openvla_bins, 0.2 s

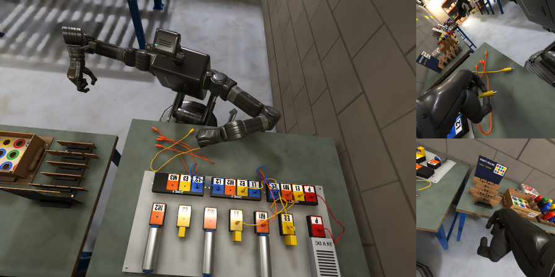R -553 -239 940, 17 54 82, -33 82 -47, 12, tips 18 27 106, 17 66 108, 7 43 74, -10 40 66, -21 39 59. L -13 16 934, -8 43 90, 97 25 -3, 1, tips 17 -34 107, 19 -56 109, 7 -45 63, -10 -42 56, -22 -42 51. Base. Camera 1742, 8 -47 -88

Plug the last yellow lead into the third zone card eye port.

128 128 128 128 128 128 34 128 128 128 128 128 128 128 128 128 128 128 128 128 128 128 126 136 109 107 115 111 0 128 128 128 128 128 128 128 128 128 128 128 128 128 128 128 128 128 128
